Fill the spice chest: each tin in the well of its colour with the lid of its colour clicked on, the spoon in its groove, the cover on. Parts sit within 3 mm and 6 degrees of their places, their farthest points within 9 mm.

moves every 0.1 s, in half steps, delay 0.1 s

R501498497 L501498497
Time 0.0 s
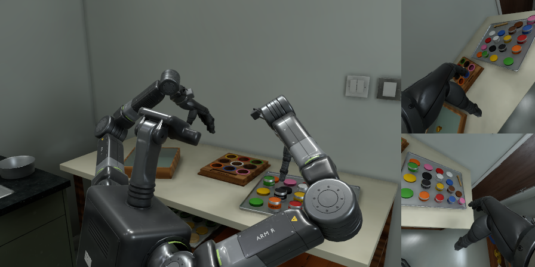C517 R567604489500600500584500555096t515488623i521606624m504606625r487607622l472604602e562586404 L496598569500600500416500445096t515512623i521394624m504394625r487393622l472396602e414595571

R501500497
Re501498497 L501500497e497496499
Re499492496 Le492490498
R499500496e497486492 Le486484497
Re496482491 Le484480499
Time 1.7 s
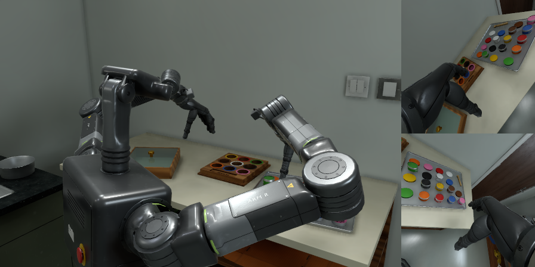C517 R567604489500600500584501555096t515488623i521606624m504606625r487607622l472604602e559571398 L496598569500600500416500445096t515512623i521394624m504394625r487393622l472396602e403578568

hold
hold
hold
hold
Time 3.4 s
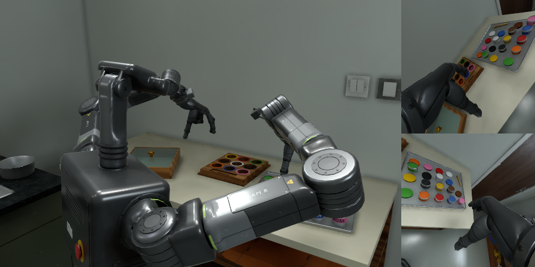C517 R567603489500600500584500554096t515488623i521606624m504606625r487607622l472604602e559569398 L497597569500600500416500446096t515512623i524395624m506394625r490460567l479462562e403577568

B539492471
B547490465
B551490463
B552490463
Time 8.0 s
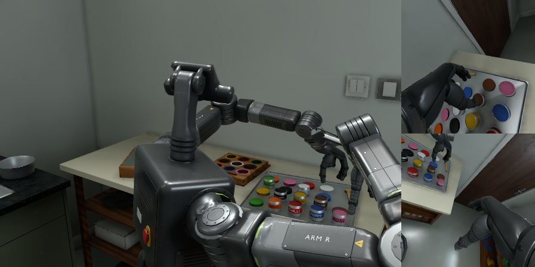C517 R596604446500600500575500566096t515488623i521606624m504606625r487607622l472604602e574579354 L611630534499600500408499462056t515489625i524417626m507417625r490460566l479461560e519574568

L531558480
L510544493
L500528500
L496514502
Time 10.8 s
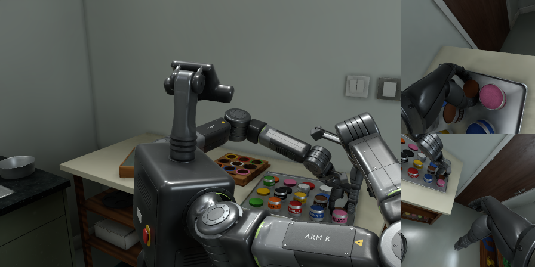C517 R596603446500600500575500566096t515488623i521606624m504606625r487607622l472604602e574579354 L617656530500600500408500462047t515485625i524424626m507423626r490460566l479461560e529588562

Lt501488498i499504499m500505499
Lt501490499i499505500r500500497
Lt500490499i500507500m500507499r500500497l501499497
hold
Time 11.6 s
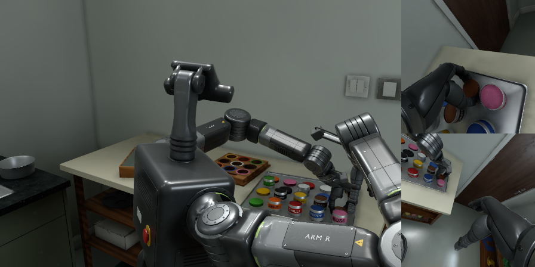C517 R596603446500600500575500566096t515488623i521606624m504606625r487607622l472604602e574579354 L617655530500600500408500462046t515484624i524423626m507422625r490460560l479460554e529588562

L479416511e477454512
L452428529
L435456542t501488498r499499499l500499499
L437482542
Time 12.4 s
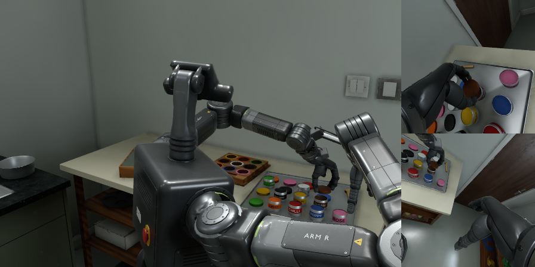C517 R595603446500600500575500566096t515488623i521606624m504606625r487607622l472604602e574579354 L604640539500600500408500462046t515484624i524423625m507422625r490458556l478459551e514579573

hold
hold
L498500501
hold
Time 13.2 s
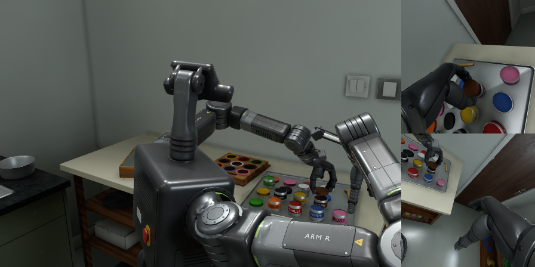C517 R596603446500600500575500566096t515488623i521606624m504606625r487607622l472604602e574579354 L603641540500600500408500462046t515484624i524423625m507422625r490457556l478458551e514580573

L499528498
L499524498
L497520499
L498516501e504504498
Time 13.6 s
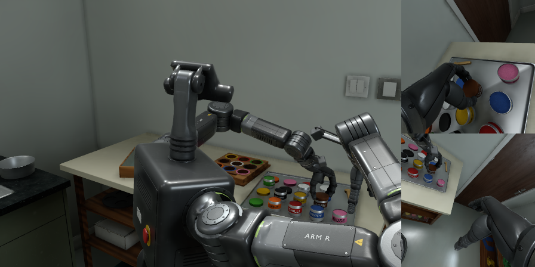C517 R596603446500600500575500566096t515488623i521606624m504606625r487607622l472604602e574579354 L603647539500600500408500462046t515484624i524423625m507422625r490457556l478458551e515583573

Le502500499
hold
hold
hold
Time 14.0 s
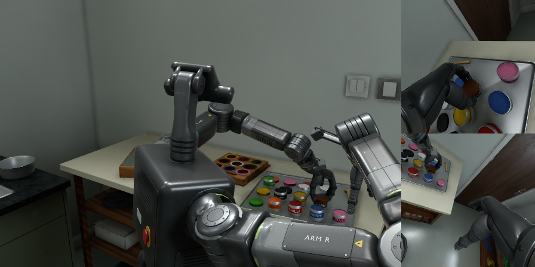C517 R596604446500600500575500566096t515488623i521606624m504606625r487607622l472604602e574579354 L603648539500600500408500462046t515484624i524423625m507422625r490457556l478458551e515583573

hold
Lt502481497i499509499m499509498r500500501l501500501
Lt503471493i498514498m499514497
Lt503470492i498515497m499514496
L498502501t503469492i498516497m500516496r500500499
L498506501l500500499
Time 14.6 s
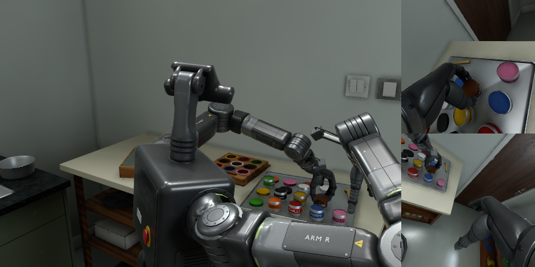C517 R596603446500600500575500566096t515488623i521606624m504606625r487607622l472604602e574579354 L603648539500600500408500462044t515483624i524424625m506423625r490457557l479458552e515583573

L498510501
L497514499
L496518500
L496522500
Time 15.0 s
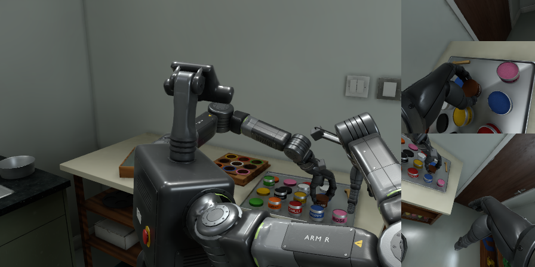C517 R595603446500600500575500566096t515488623i521606624m504606625r487607622l472604602e574579354 L603649539501600500408501462044t516483624i523424625m506424625r490457556l478458551e515584573

L496524500
L496524502
L496520502
L496508502
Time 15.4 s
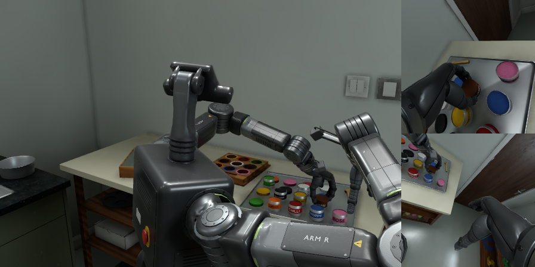C517 R595603445500600500575500566096t515488623i521606624m504606625r487607622l472604602e574579354 L603650539501600500408501462043t516483624i523424625m506424625r490457556l478458551e515584573

L496494502t500469491m500514496
L496474502
L496452502e493474499
L498442501e494466496
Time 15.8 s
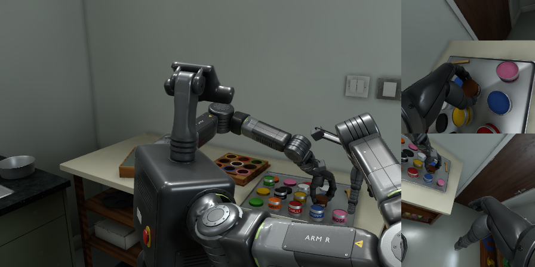C517 R596604446500600500575500566096t515488623i521606624m504606625r487607622l472604602e574579354 L603649539500600500408500462043t515483624i523424625m506423625r490457556l478458551e515584573

L497448499e496472495
L497466499
L500476500
L498486501
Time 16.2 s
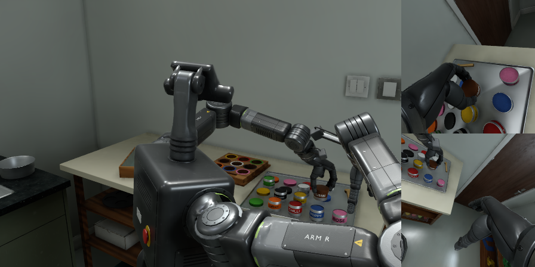C517 R595603446500600500575500566096t515488623i521606624m504606625r487607622l472604602e574579354 L603640539500600500408500462043t515482624i523424625m506423625r490457556l478458551e514579573

L498490501
hold
hold
hold
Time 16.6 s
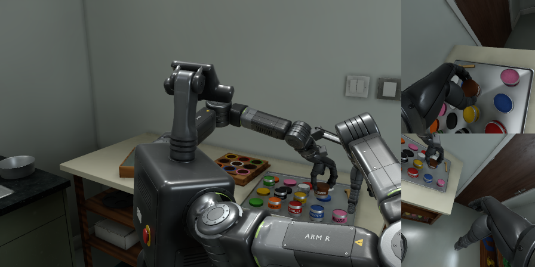C517 R596603446500600500575500566096t515488623i521606624m504606625r487607622l472604602e574579354 L603638540500600500408500462043t515482624i523424625m506423625r490457556l478458551e514578573

L495484504t502470492
L488474512t502471493i499514497
L467474540
L444484567t501474494i499513498m500513497
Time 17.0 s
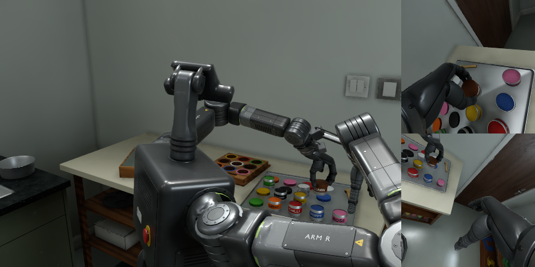C517 R596603446500600500575500566096t515488623i521606624m504606625r487607622l472604602e574579354 L602635541500600500408500462043t515483624i524424625m506423625r490457556l478458551e512577573

L430492590e411512546
L424494597i498512498e399514545
L421498601t502473494e399520538
L421496601e394520532
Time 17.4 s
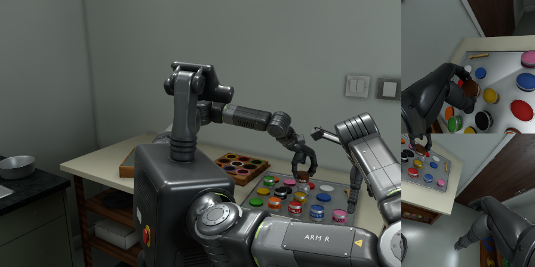C517 R595603446500600500575500566096t515488623i521606624m504606625r487607622l472604602e574579354 L588634558500600500408500462044t514483624i524425625m506423625r490457556l478458551e496579582

L422498598
L422500598
L422498598
L422498598
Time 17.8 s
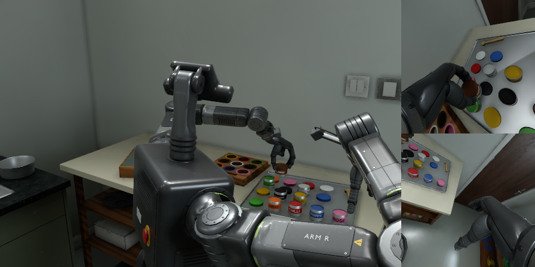C517 R595603446500600500575500566096t515488623i521606624m504606625r487607622l472604602e574579354 L573634578500600500408500462044t514483624i523425625m506423625r490457556l478458551e476584587

L422498598
L422496598
L422496598
L424496597t504473493m500514496
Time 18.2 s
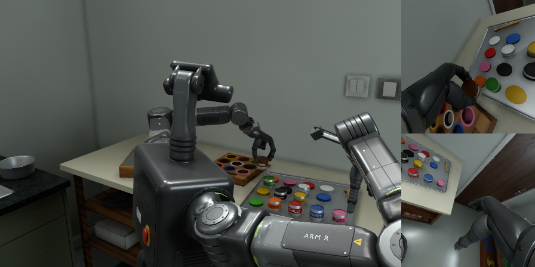C517 R595603446500600500575500566096t515488623i521606624m504606625r487607622l472604602e574579354 L558634598500600500408500462044t514483624i523425625m506423625r490457556l478458551e459591587

L424498597
L423498595
L423498595
L424498597
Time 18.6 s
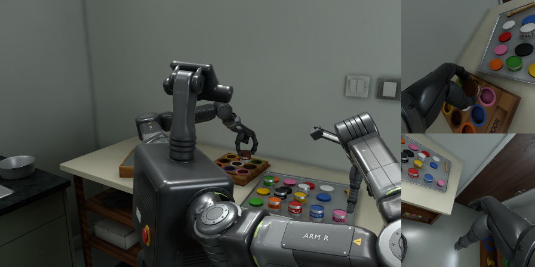C517 R595603446500600500575500566096t515488623i521606624m504606625r487607622l472604602e574579354 L543634617500600500408500462044t515482624i523424625m506423625r490457556l478458551e448596585

L424498597
L426500592
L440508575
L455520558t501474493
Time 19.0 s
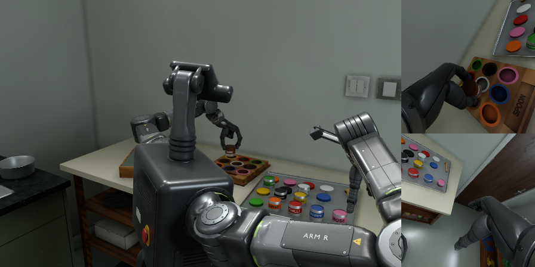C517 R595603446500600500575500566096t515488623i521606624m504606625r487607622l472604602e574579354 L528634636500600500408500462044t516482624i523424625m506423625r490457556l478458551e443597584

L474524535
L487522516
L496514502
L499508498
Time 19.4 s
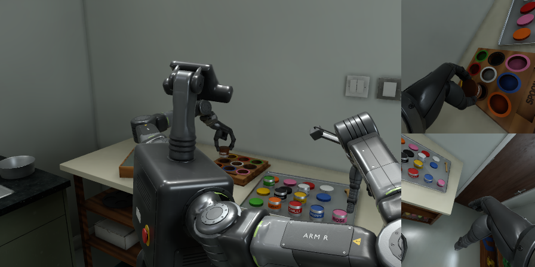C517 R595603446500600500575500566096t515488623i521606624m504606625r487607622l472604602e574579354 L523639643500600500408500462044t515483624i523424625m506423625r490457556l478458551e443598584

hold
L499500498
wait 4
L501496497
L503496497
L505496496
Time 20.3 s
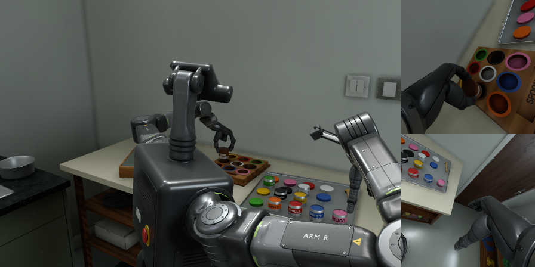C517 R595603446500600500575500566096t515488623i521606624m504606625r487607622l472604602e574579354 L523640643500600500408500462044t515483624i523424625m506423625r490457556l478458551e443598584

hold
hold
hold
L500506496
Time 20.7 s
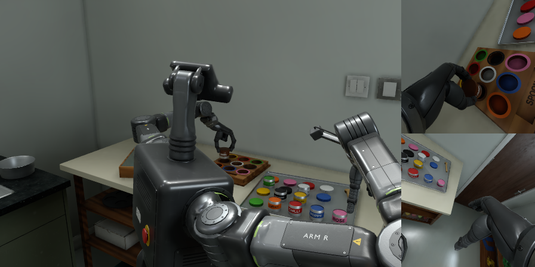C517 R595603446500600500575500566096t515488623i521606624m504606625r487607622l472604602e574579354 L523640643500600500408500462044t515483624i523424625m506423625r490457556l478458551e443598584

L501514493
L502520495
L503518497
L501518497
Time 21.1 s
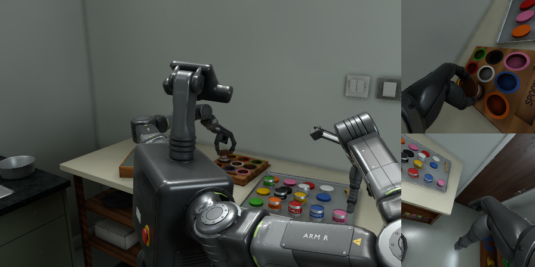C517 R595603446500600500575500566096t515488623i521606624m504606625r487607622l472604602e574579354 L524643642500600500408500462044t515483624i523424625m506423625r490457556l478458551e443598584

L501518497
L499518498
L499516498
L499510498
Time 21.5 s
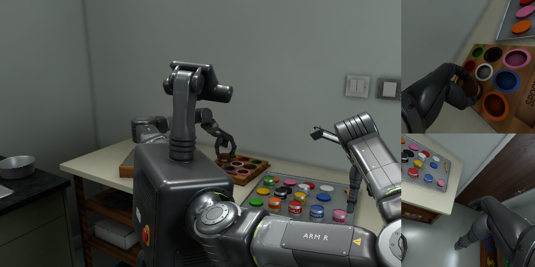C517 R595603446500600500575500566096t515488623i521606624m504606625r487607622l472604602e574579354 L524647642500600500408500462044t515483624i523424625m506423625r490457556l478458551e443598584

hold
hold
L501498497t500480496i499510498m500510497
L501496497t500493499i500503499m500504499
L501494497t500501500i500499500m500499500
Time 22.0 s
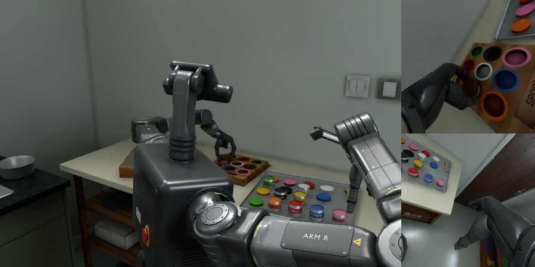C517 R595603446500600500575500566096t515488623i521606624m504606625r487607622l472604602e574579354 L524649642500600500408500462044t515483624i523424625m506423625r490457556l478458551e443598584

L499490498i500499500m500499500
L501478497t500501500i500498500m500498500
L504464494t500502500i500498500m500498500
L521448478t500506500i500494500m500494500r500501502l500501501
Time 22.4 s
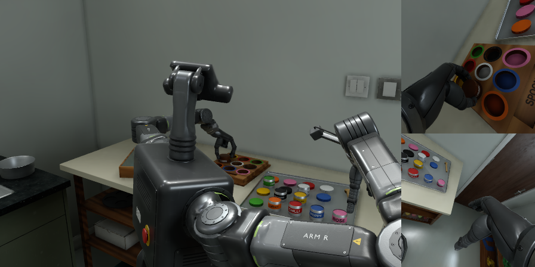C517 R595603446500600500575500566096t515488623i521606624m504606625r487607622l472604602e574579354 L524647642500600500408500462048t515485624i524422625m506421625r490457556l478458551e443598584

L543442458500502500500r500503503
L569456436t500504500m500498500r500501505l501502505
L584480421500502500500t500501500i500499500r500501504l500501504
L592496414500504500500m500501500r500500506l501501506
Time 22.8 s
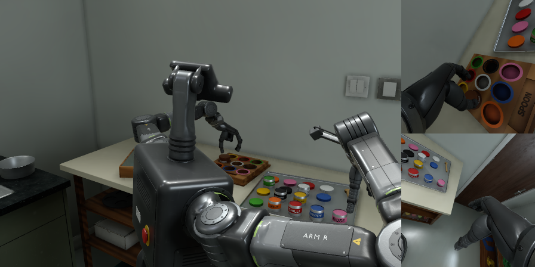C517 R595603446500600500575500566096t515488623i521606624m504606625r487607622l472604602e574579354 L531638635500600500407500462059t515490624i524417625m506416625r490460559l478459552e445597584

L593500413
L592498415500502500500r500500504l501501504
L592498414500502500500l500500502e557482513
L591498412500504500500l500500501e561478511
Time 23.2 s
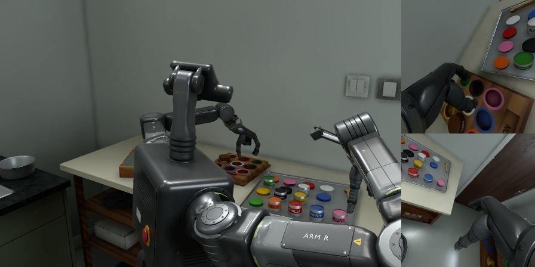C517 R595603446500600500575500566096t515488623i521606624m504606625r487607622l472604602e574579354 L549638619500600500407500464058t514490624i524417625m506417625r490460565l479461558e453595587

L588500415500504500500r500500501
L574508430
L557514445500502500500
L534518466
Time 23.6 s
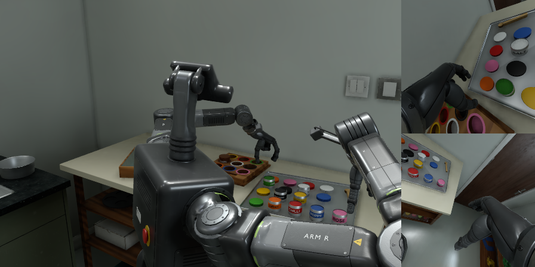C517 R595603446500600500575500566096t515488623i521606624m504606625r487607622l472604602e574579354 L566639603499600500406500466058t514490624i524417625m506417625r490460566l479461559e466592588

L516518480
L505512491
L500508496
hold
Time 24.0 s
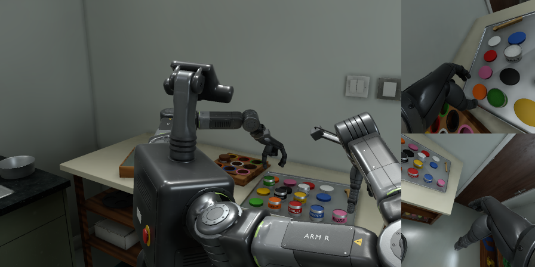C517 R595603446500600500575500566096t515488623i521606624m504606625r487607622l472604602e574579354 L571642598500600500406500467058t514490624i524417625m506417625r490460566l479461559e470592588

L499500498
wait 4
L497496499
hold
hold
L497498499
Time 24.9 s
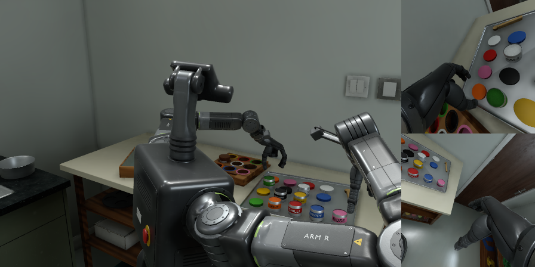C517 R595603446500600500575500566096t515488623i521606624m504606625r487607622l472604602e574579354 L571643598500600500406500467058t514490624i524417625m506417625r490460566l479461559e470592588

hold
hold
L499512498
L499530498
L499552498
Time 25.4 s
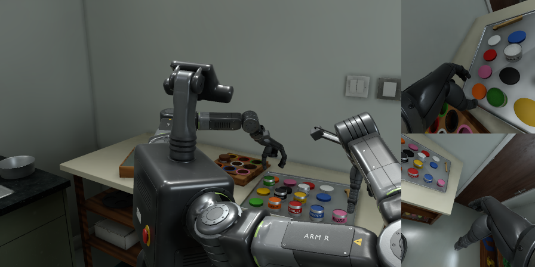C517 R595603446500600500575500566096t515488623i521606624m504606625r487607622l472604602e574579354 L571644598500600500406500467058t514490624i524417625m506417625r490460566l479461559e470592588

L499562498
L499552498
L499530498t501497500i500503500m500503500
L499514498t501491500i500508500m500508500
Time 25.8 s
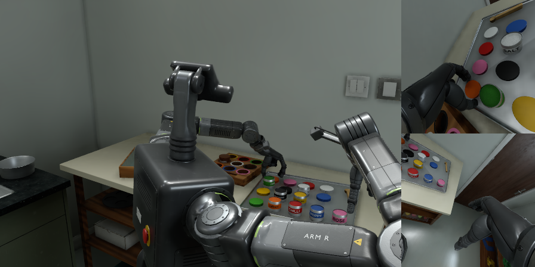C517 R595603446500600500575500566096t515488623i521606624m504606625r487607622l472604602e574579354 L571655598499600500406500467058t514490624i524417625m506417625r490460566l479461559e471595588

Lt500488500i500512500m500512500
Lt500499500i500501500m500501500
L497500499t500496500i500501500m500501500r500500499l500500499
Lt501490499i499501500m500502499r500500497l500500497
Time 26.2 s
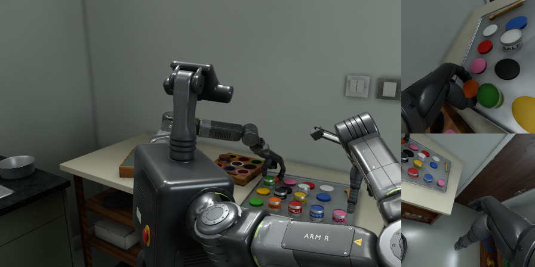C517 R595603446500600500575500566096t515488623i521606624m504606625r487607622l472604602e574579354 L571656598500600500406500467047t515486625i524424626m506423626r490460566l479461559e471596588

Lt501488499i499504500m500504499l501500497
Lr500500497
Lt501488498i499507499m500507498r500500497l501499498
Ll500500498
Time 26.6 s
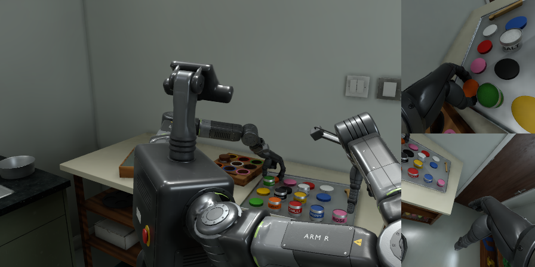C517 R595603446500600500575500566096t515488623i521606624m504606625r487607622l472604602e574579354 L571656598500600500406500467046t515483624i524423626m506422625r490460562l479460556e471596588

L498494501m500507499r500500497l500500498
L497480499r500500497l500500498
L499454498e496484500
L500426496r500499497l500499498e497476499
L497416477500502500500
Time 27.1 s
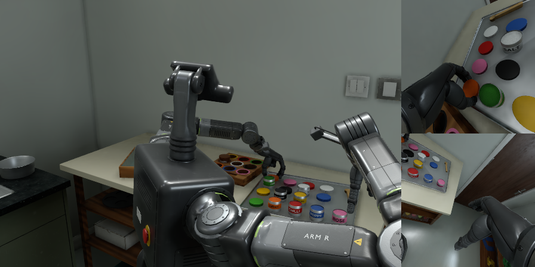C517 R595603446500600500575500566096t515488623i521606624m504606625r487607622l472604602e574579354 L571653598500600500406500467045t515484624i524423625m506423625r490460559l479460554e470595588

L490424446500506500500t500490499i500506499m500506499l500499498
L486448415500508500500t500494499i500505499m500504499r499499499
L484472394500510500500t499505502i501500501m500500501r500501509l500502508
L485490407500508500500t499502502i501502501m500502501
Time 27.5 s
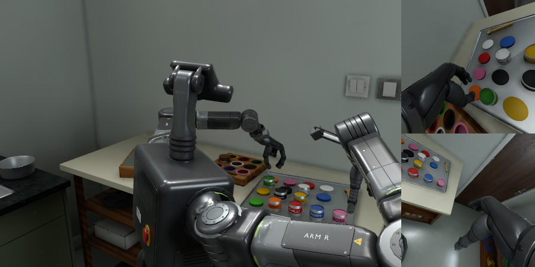C517 R595603446500600500575500566096t515488623i521606624m504606625r487607622l472604602e574579354 L570639590500600500405500469025t516471623i523431624m506431624r490459557l479459551e468591588

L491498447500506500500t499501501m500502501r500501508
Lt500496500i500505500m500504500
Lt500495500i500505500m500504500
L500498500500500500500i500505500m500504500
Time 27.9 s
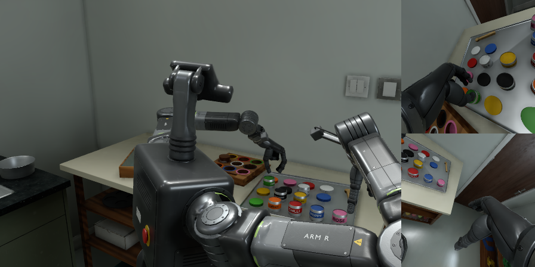C517 R595603446500600500575500566096t515488623i521606624m504606625r487607622l472604602e574579354 L568638578500600501404500473025t515473624i524433625m506432625r490460566l478461560e467591588

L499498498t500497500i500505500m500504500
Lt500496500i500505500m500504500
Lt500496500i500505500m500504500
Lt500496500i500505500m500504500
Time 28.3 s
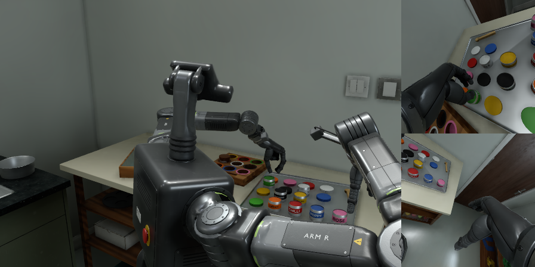C517 R595603446500600500575500566096t515488623i521606624m504606625r487607622l472604602e574579354 L568639578500600501404500473014t515468624i524439625m506438625r490460566l478461560e467591588

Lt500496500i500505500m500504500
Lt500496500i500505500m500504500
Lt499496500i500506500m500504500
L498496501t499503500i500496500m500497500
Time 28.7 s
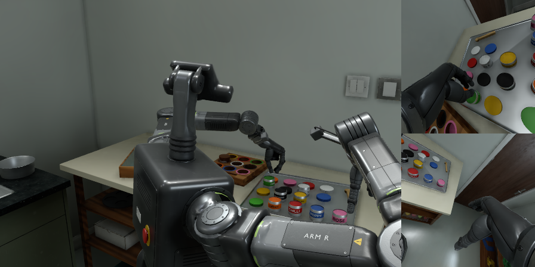C517 R595603446500600500575500566096t515488623i521606624m504606625r487607622l472604602e574579354 L568639578500600501404500474004t516463624i524445626m506443625r490460566l478461560e467591588

L501496513t500510500i500488500m500491500
L502496530t500516500i500484500m500485500
L504500557500498500500t500518500i500480500m500483500
L507502579500496500500t500519500i499483500m500482500
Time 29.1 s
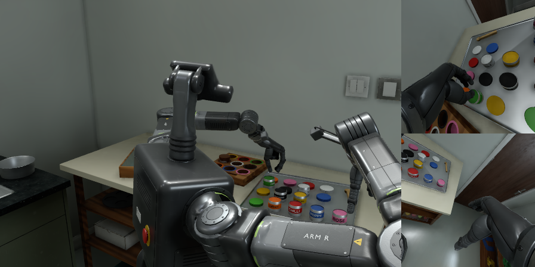C517 R595603446500600500575500566096t515488623i521606624m504606625r487607622l472604602e574579354 L568638580500600501404500473018t515470624i524437626m506436625r490460566l478461560e467591588

L507508579t500514500i500485500m500486501
L508514564m500492500
L504516540
L502516521
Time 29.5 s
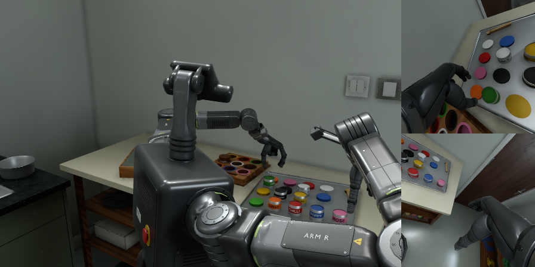C517 R595603446500600500575500566096t515488623i521606624m504606625r487607622l472604602e574579354 L570640595500600500404500472055t515488625i524418626m506417626r490460566l478461560e468593588

L500512506
L498508501
hold
L499500498
